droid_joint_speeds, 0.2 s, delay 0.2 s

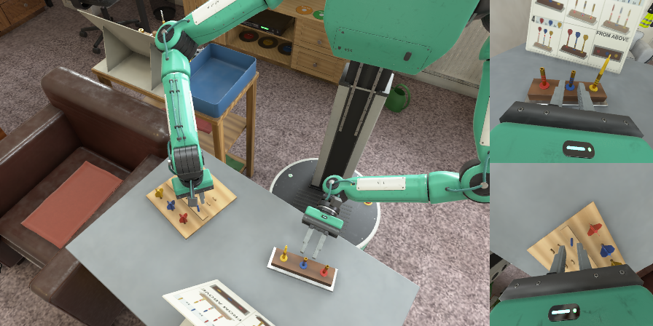R joints 39 53 -65 89 61 -72 -8, 546 -374 81, 1 1 -100, 67 -74 0, 22. L joints 40 15 -103 82 -41 -74 -67, 561 -3 62, 96 -9 -27, -9 -100 -1, 26. Torso joints 843. Base. Camera 992 -23 1012, -55 -23 -80, -39 92 0

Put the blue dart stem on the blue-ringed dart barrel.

[0.00, -0.08, -0.12, -0.18, -0.02, 0.15, -0.03, 0.82, 0.00, 0.00, 0.00, -0.02, -0.01, 0.01, 0.01, 0.77, 0.005, 0.000, 0.000, 0.00]
